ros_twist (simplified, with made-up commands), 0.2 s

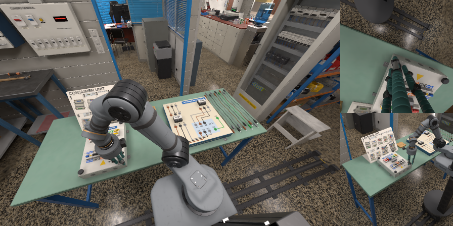R 335 334 76, 0 0 -100, -89 45 0, 35. Base. Camera 16 145 737, 65 -21 -73, -30 -95 0

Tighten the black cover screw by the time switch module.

twist: {linear: {x: 0.000, y: 0.000, z: 0.000}, angular: {x: 0.01, y: 0.00, z: 0.60}}
gripper: {position: 0.035}
cmd_vel: {linear: {x: 0.000, y: 0.000}, angular: {z: 0.00}}
